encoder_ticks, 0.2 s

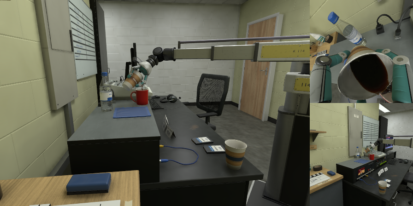R joints 71 193 197 44 -61 95, 499 -849 159, 74 -26 -63, -67 -15 -73, 67, tips 0 -39 147, 39 23 146, -34 20 147. Torso joints 774. Camera 1225 -90 270, -76 -61 -23, -63 78 -1
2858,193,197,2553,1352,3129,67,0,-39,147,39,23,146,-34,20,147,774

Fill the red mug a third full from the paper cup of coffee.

2861,191,196,2572,1355,3121,52,0,-30,145,32,19,145,-24,13,145,774
